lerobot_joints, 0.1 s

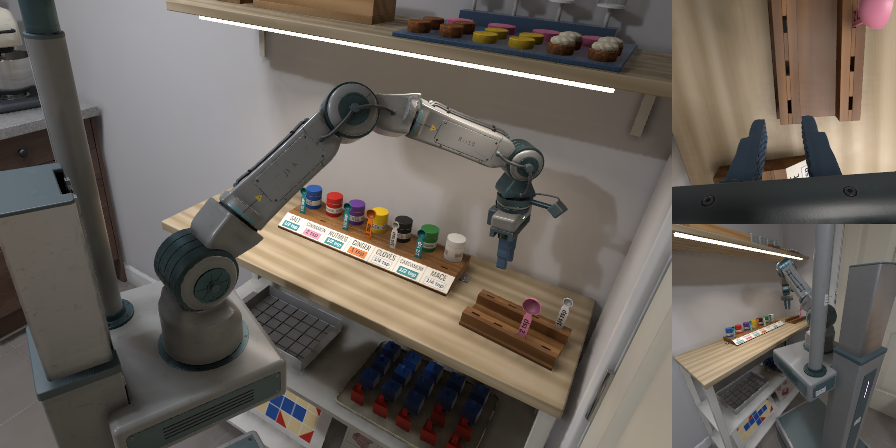R joints -6 48 -39 70 26 67 39, 669 -181 974, 3 -10 -99, -94 -34 0, 29. Torso joints 495. Base. Camera -134 -684 1544, 50 71 -50, 84 -55 6
{"j1.pos": -6.3, "j2.pos": 48.2, "j3.pos": -39.2, "j4.pos": 70.3, "j5.pos": 25.8, "j6.pos": 66.9, "j7.pos": 39.2, "grip.pos": 26, "t1.pos": 494.5, "forward.pos": 0.0, "left.pos": 0.0, "turn_left.pos": 0.0}

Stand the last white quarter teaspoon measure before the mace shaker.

{"j1.pos": 1.1, "j2.pos": 53.3, "j3.pos": -38.3, "j4.pos": 59.9, "j5.pos": 26.3, "j6.pos": 70.5, "j7.pos": 37.6, "grip.pos": 26, "t1.pos": 494.5, "forward.pos": 0.0, "left.pos": 0.0, "turn_left.pos": 0.0}
